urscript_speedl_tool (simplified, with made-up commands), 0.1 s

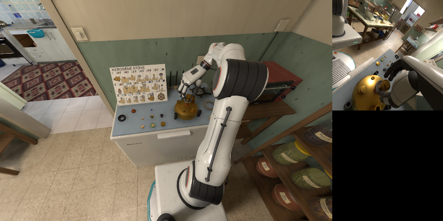R 157 513 568, -1 100 0, -94 -1 -33, 50, tips 22 31 177, 33 102 178, 8 103 178, -14 57 94, -31 56 84. Base. Head -8 50. Camera 708, 0 77 64, 100 0 0

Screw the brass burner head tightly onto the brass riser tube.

speedl(in_tool([-0.003, -0.001, 0.004, 0.04, 0.01, 0.04]), a=5)
rq_move(170)
set_thumb([0.000, 0.024, 0.000])
set_index([0.000, -0.025, 0.000])
set_middle([0.005, -0.025, 0.000])
set_ring([0.000, 0.000, 0.000])
set_little([0.000, 0.000, 0.000])
set_base([0.000, 0.000, 0.00])
set_head([0.00, 0.00])
